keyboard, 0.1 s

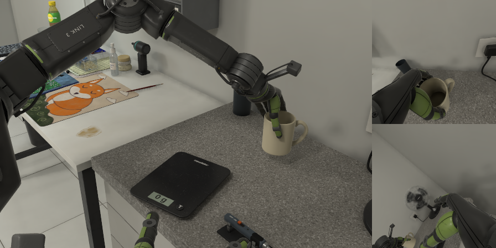R 10 351 357, 41 5 91, 91 3 -41, 96, tips 15 -12 123, 21 106 124, 4 106 125, -13 107 122, -28 104 102. L 241 504 899, 35 93 -11, -31 0 -95, 71, tips 15 -5 125, 21 -91 125, 4 -92 125, -13 -88 122, -27 -89 109. Camera 623, 0 49 87, 100 0 0

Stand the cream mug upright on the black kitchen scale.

L> r1 s1 x15
